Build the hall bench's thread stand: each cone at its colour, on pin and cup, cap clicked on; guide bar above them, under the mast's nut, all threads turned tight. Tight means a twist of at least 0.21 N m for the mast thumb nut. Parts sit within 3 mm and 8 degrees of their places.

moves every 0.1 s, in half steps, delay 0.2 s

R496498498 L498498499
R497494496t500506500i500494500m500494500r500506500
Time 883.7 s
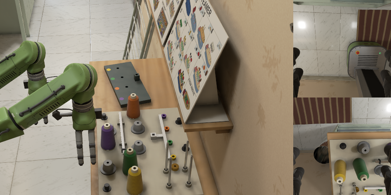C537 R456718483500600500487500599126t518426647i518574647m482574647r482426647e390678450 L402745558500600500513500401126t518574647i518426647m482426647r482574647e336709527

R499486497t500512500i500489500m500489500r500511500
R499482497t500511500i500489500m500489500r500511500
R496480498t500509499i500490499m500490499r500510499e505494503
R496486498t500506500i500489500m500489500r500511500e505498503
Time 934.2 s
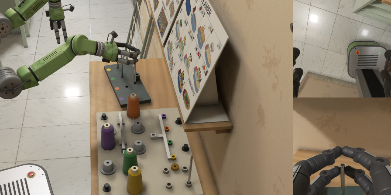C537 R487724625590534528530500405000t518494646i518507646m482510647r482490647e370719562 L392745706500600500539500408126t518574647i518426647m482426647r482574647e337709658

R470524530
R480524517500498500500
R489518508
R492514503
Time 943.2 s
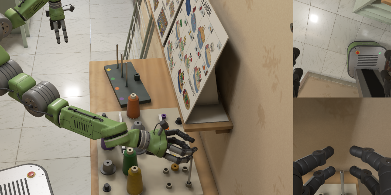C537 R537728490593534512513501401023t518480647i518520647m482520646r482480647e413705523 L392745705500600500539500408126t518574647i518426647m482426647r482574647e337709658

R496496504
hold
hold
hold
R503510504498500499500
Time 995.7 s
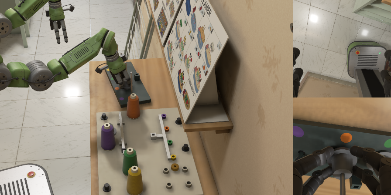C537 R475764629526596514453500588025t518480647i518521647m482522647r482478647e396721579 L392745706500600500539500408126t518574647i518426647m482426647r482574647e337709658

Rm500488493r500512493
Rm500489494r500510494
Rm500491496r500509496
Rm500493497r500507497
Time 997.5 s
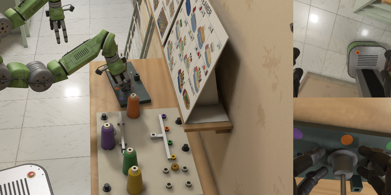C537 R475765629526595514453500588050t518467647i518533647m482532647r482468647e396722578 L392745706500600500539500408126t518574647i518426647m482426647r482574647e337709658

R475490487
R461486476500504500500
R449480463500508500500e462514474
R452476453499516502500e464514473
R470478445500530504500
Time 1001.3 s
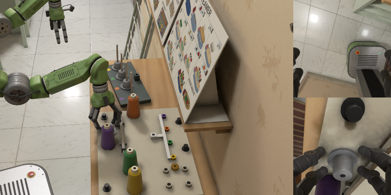C537 R463769562514595473589500546045t518469647i518531647m482531647r482470647e381723560 L392745705500600500539500408126t518574647i518426647m482426647r482574647e337709658

Rt500501500i500498500m500499500r500501500
Rt500505499i500493498m500492498r500508498
Rt500516495i500478492m500475491r500525491
Rt500526488i500465481m500462481r500539480
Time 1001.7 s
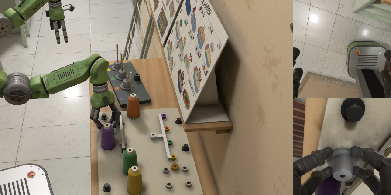C537 R463769562514595473589500546026t518478646i518520646m482524646r482476647e381723560 L392745705500600500539500408126t518574647i518426647m482426647r482574647e337709658

Rt500496501i500507502m500497500r500502500
Rt500488505i500517507r500502500
Rm500496501
Rm500495500r500504500
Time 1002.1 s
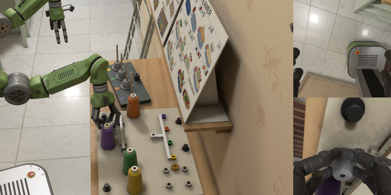C537 R463768562514595473589500546003t518488643i518507642m482523647r482478647e381723560 L392745705500600500539500408126t518574647i518426647m482426647r482574647e337709658

Rm500494499r500505499
Rm500494498
Rm500493498r500506499
R498492499m500493498r500507499
R498476499m500492498r500508498
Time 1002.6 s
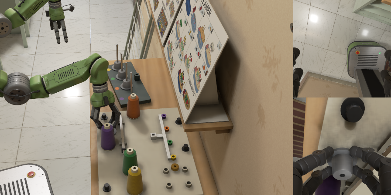C537 R463768562514595473589500546024t518480647i518520647m482523647r482477647e381723560 L392745705500600500539500408126t518574647i518426647m482426647r482574647e337709658

R502456505500496500500
R508442515500490500500m500491498r500509498
R514438525500484500500r500509497
R518442536500474500500m500490497r500510497
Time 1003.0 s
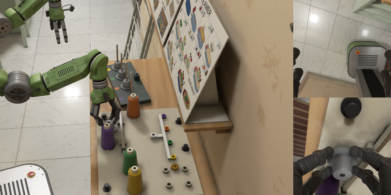C537 R464761564515595473587500549024t518480647i518520647m482523647r482477648e382720561 L392745705500600500539500408126t518574647i518426647m482426647r482574647e337709658

R519448543500468500500
R517454547500464500500m500489497r500510497
R513456545500462500500r500511497
R509456545500460500500m500488496r500511496
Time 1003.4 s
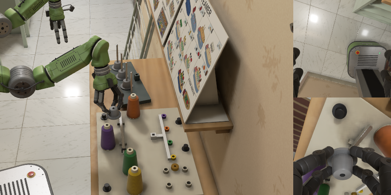C537 R468750572520595477575500566024t518480647i518520647m482523647r482477647e386716563 L392745705500600500539500408126t518574647i518426647m482426647r482574647e337709658

R507456544500462500500r500512496
R509456545500462500500m500487496
R511456546500462500500m500487496r500513496
R513458549502462501500
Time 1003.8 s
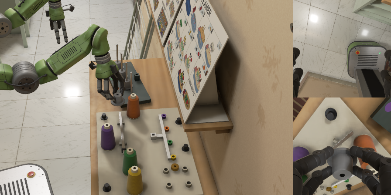C537 R470741582526595483554500584024t518480647i518520647m482522647r482477647e389713566 L392745705500600500539500408126t518574647i518426647m482426647r482574647e337709658

R516458553502462501500m500486495r500514495
R518458554501462498500e531484522
R519458556501460498500r500515495e530484524
R519460556500462500500m500485495e532480525
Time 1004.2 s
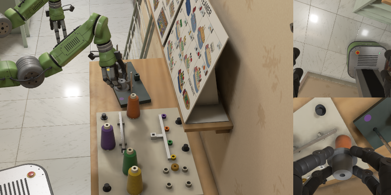C537 R474732593529595491529500596024t518480647i518520647m482522647r482477647e394709570 L392745705500600500539500408126t518574647i518426647m482426647r482574647e337709658

R520462555500464500500r500516495e530476524
R517472551502466501500e528482521
R516480544503470499500m500484495e526488520
R512492535501476498500r500517495e520498514
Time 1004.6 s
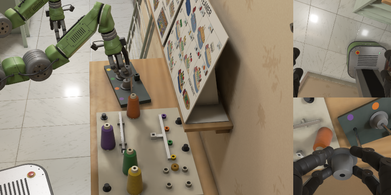C537 R478725605530595499503501600024t518480647i518520647m482522647r482477647e400705575 L392745706500600500539500408126t518574647i518426647m482426647r482574647e337709658

R509502527501482498500m500483494r500517494e514504512 Le502498501
R504510518501488498500r500518494
R502514510502492501500
R498512504m500482494r500519494
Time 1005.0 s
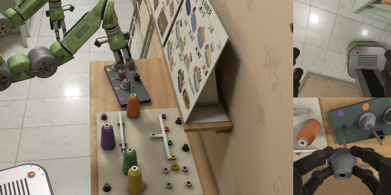C537 R481726611531595503489500599024t518480647i518520647m482522647r482478647e403705578 L392745706500600500539500408126t518574647i518426647m482426647r482574647e337709658

R498508499500498500500
R499504497r500519493
Rm500481494r500520493
Rm500481493
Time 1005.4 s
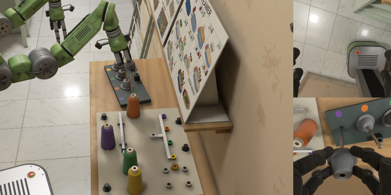C537 R481728612530595504486500599024t518480647i518520647m482522647r482478647e403706578 L392745705500600500539500408126t518574647i518426647m482426647r482574647e337709658

Rm500480493
R498502499r500521493
R498506499r500521492
R498510499m500479493
R500510500r500522492
R500512500m500478492
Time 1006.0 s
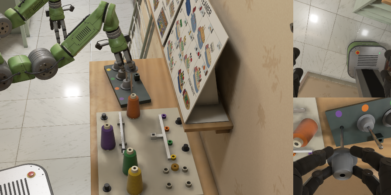C537 R481729612530595504487500599024t518480647i518520647m482522647r482478647e403707578 L392745706500600500539500408126t518574647i518426647m482426647r482574647e337709658

R498512499
R499512497r500523492
R499514497m500477492
R498514499r500523491
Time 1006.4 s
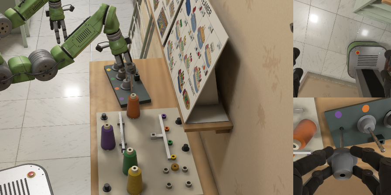C537 R481731612530595504486500599024t518480647i518520647m482522647r482478647e403709577 L392745706500600500539500408126t518574647i518426647m482426647r482574647e337709658

R496508498m500477491
Rm500476491r500524491
hold
hold
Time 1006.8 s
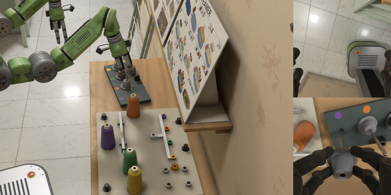C537 R481734612530595504487500599024t518480647i518520647m482522647r482478647e402710577 L392745706500600500539500408126t518574647i518426647m482426647r482574647e337709658

R498514499m500475490r500525490
R498534499
R498558499
R498576499m500474490
R498588499500500500500r500526490
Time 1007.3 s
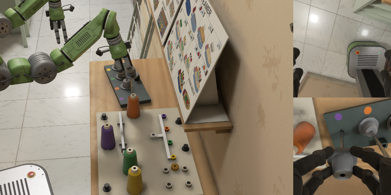C537 R481738612530595504487500599024t518480647i518520647m482522647r482478647e401713577 L392745706500600500539500408126t518574647i518426647m482426647r482574647e337709658

R496588498r500526489
R496578498500500500500m500473489
R497562496
R499544497r500527489
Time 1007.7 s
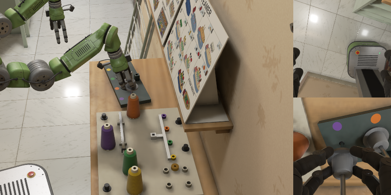C537 R481756612529596504487500599024t518480647i518520647m482522647r482478647e398721575 L392745706500600500539500408126t518574647i518426647m482426647r482574647e337709658

R498526499t500497500i500503500m500475489r500524489
R498510499t500492500i500509500m500481491r500518491
Rt500487500i500513500m500487493r500512493
Rt500490500m500489493r500511493
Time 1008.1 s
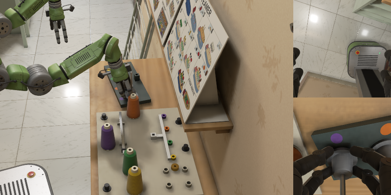C537 R481765612529596504487500599027t518479647i518521647m482522647r482478647e397723574 L392745705500600500539500408126t518574647i518426647m482426647r482574647e337709658

Ri500506500m500491495r500509495
Rm500493496r500507496
Rm500495498r500506498
Rm500497499r500504499
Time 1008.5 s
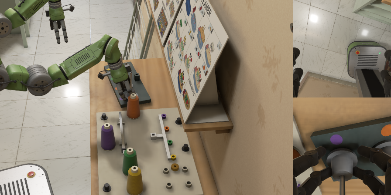C537 R481765612530595504487500599050t518467647i518533647m482522644r482477644e397723574 L392745706500600500539500408126t518574647i518426647m482426647r482574647e337709658

Rm500499500r500502500
Rm500500501r500500501
Rm500502501r500499501
R498500499m500503501r500497501
Rm500505501r500496501
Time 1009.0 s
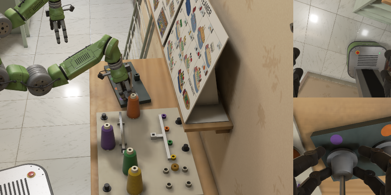C537 R481765612530595504487500599050t518467647i518533647m482524645r482476645e397723574 L392745706500600500539500408126t518574647i518426647m482426647r482574647e337709658

Rm500507502r500493502
Rr500494502
Rm500504501r500495501
hold
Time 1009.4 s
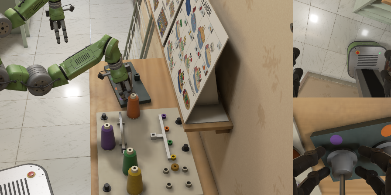C537 R481765612529595504487500599050t518467647i518533647m482531646r482470646e397723574 L392745706500600500539500408126t518574647i518426647m482426647r482574647e337709658

hold
R484484496m500501500
R471468495
R462454487
R462446477t500498500i500502500m500502500r500498500
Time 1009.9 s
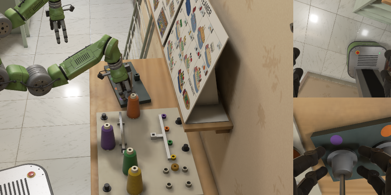C537 R479763612529595504486500599050t518467647i518533647m482532647r482467647e395723573 L392745706500600500539500408126t518574647i518426647m482426647r482574647e337709658

R474438458500500500500
R494432441500500500500m500502500
R516430428500500500500
R534430423500500500500e532474485
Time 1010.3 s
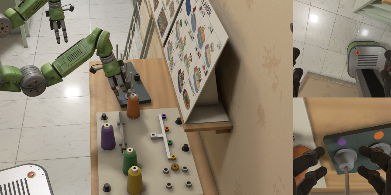C537 R473752606530595504486500599053t518466647i518534647m482534647r482466647e391721570 L392745706500600500539500408126t518574647i518426647m482426647r482574647e337709658

R549436424e544470484
R555448434500502500500e549468487
R548470448e541476489
R536494464e529490492
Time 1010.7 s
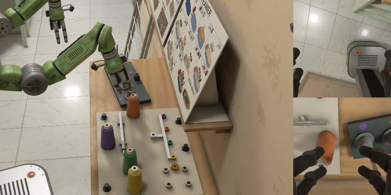C537 R481738591530595505486499599053t518465647i518534647m482535647r482465647e399715567 L392745705500600500539500408126t518574647i518426647m482426647r482574647e337709658

R521514481e513504496
R509524491e505512498
R502518496e502512501
Re500504500
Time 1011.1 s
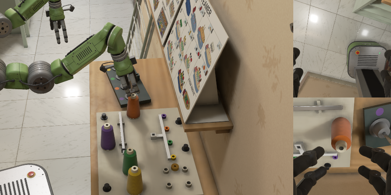C537 R488739585530595505487499599053t518465647i518534647m482535647r482465647e403715565 L392745705500600500539500408126t518574647i518426647m482426647r482574647e337709658

hold
hold
hold
hold
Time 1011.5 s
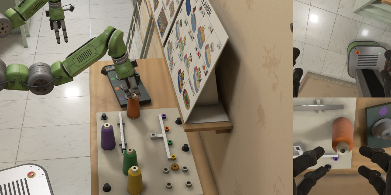C537 R489740585530595504487500599053t518465647i518534647m482535647r482465647e403715565 L392745705500600500539500408126t518574647i518426647m482426647r482574647e337709658

R496518500500502500500
R496538500
R497552501
R498552499
R498544499
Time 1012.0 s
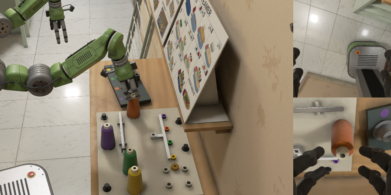C537 R488745585530595504488500599053t518465647i518534647m482535647r482465647e401718565 L392745705500600500539500408126t518574647i518426647m482426647r482574647e337709658

R496530498
R498514499
R498504499
hold
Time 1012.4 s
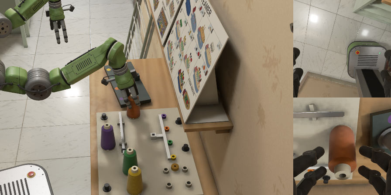C537 R488754585530595504488500599053t518465647i518534647m482535647r482465647e399721565 L392745705500600500539500408126t518574647i518426647m482426647r482574647e337709658

Rt500503500i500497500m500497500r500503500
Rt500509500i500492500m500492500r500509500
Rt500512500i500488500m500488500r500512500
Rt500508500i500492500m500492500r500508500
Rt500510497i500486496m500486496r500514496
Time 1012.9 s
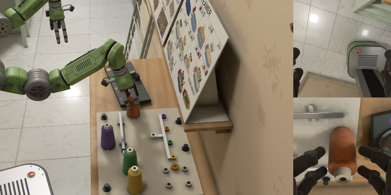C537 R488754585530595504488500599043t518471647i518530647m482530647r482470647e399721565 L392745705500600500539500408126t518574647i518426647m482426647r482574647e337709658

Rt500521492i500470488m500471488r500529488
Rt500522490i500469486m500470486r500530486
Rt500519492i500472488m500474489r500527489
Rt499517493i500473488m500476490r500524490
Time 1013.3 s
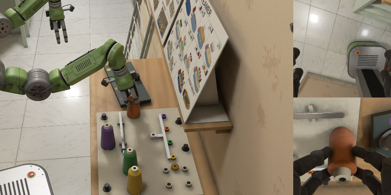C537 R488754585530595504488500599027t519479646i518522646m482520645r482480645e399721565 L392745705500600500539500408126t518574647i518426647m482426647r482574647e337709658

Rt499516494i500474489m500477491r500522491
Rm500478491
R498496499t499515495i500475490m500478492r500521492
R497480501
R497460501m500479492r500520493
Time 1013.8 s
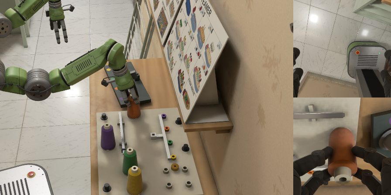C537 R488754585530595504488500599026t519480645i518522646m482520645r482481645e399721565 L392745705500600500539500408126t518574647i518426647m482426647r482574647e337709658

R496432507m500478491r500521492
R493412514
R493400523498498499500t500517493i500473488m500476490r500524490
R491398531t500518492i500472487m500474489r500525489e525444521
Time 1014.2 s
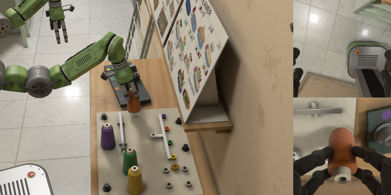C537 R488742586531595504488500599026t519480646i518522646m482520645r482480645e402716566 L392745705500600500539500408126t518574647i518426647m482426647r482574647e337709658

R489400544t499518493i500472488m500475490r500524490e529444528
R488404555t499517493i500473488m500476490
R487416565502498501500m500477490
R487426576
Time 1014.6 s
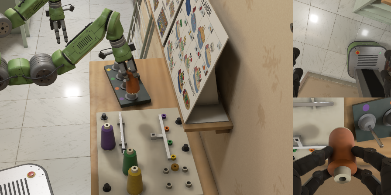C537 R486722595531595504487501599026t519480645i518522646m482520645r482480645e406704571 L392745705500600500539500408126t518574647i518426647m482426647r482574647e337709658

R484438586
R480452593
R478472598500500500500t499516494i500474489r500523491
R477488596
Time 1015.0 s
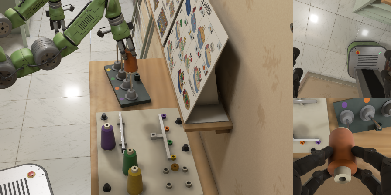C537 R483709612530595504486500599026t519480645i518522646m482520645r482480645e408693580 L392745705500600500539500408126t518574647i518426647m482426647r482574647e337709658

R479506581
R484518559
R488528532i501474489m501478491r501522491
R494528513
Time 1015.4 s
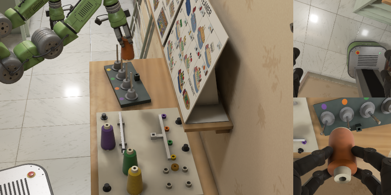C537 R480710630530595504486501599026t519480646i518522646m482520645r482480645e407690588 L392745706500600500539500408126t518574647i518426647m482426647r482574647e337709658

R496518503
R498504499
hold
R497498496500502500500
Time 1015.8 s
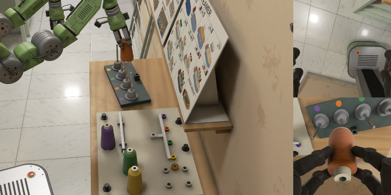C537 R479714632531595504486500599026t519480646i518522646m482520645r482480645e407693589 L392745705500600500539500408126t518574647i518426647m482426647r482574647e337709658

hold
hold
R499502497501500503500
R499504497500500504500
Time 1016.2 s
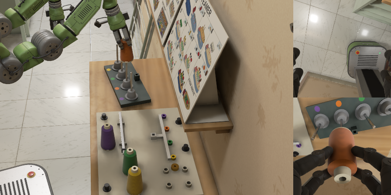C537 R479714632530595504487500599026t519480646i518522646m482520645r482480645e407693589 L392745706500600500539500408126t518574647i518426647m482426647r482574647e337709658

R499506497502500505500
R499504497502500505500
R500506496499500506500
R499504497500500504500
